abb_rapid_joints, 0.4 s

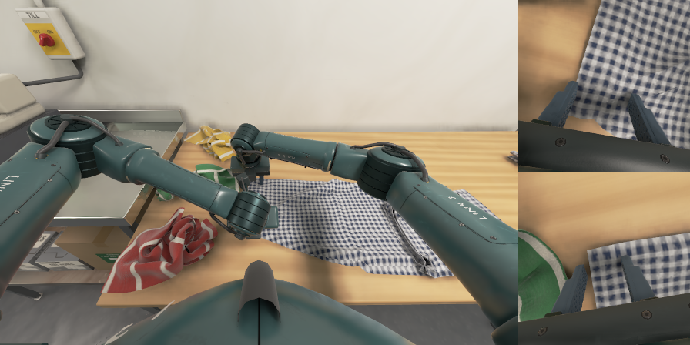R joints 77 5 -87 72 -118 85 67, 540 20 839, 25 -6 -97, 1 -100 6, 45. L joints 89 16 -110 122 -129 82 115, 385 10 841, 47 -3 -88, 2 -100 5, 65. Torso joints 348. Base. Head 0 43. Camera 112 0 1281, 73 0 -68, 0 -100 0
T_ROB_R: MoveAbsJ [77.0,5.1,-86.8,72.3,-117.7,85.4,66.9], vmax, fine, tool0;
T_ROB_R: g_MoveTo 44.8;
T_ROB_L: MoveAbsJ [89.4,16.0,-109.8,121.5,-129.1,81.6,115.0], vmax, fine, tool0;
T_ROB_L: g_MoveTo 65.1;
Set_torso [348.3];
Set_base [0.0,0.0,0.0];
Set_head [0.1,43.1];

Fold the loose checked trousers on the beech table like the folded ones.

T_ROB_R: MoveAbsJ [76.5,5.0,-87.1,71.9,-118.0,84.8,66.9], vmax, fine, tool0;
T_ROB_L: MoveAbsJ [88.8,15.9,-110.2,121.1,-129.7,81.2,115.0], vmax, fine, tool0;
Set_base [0.0,-0.2,0.0];
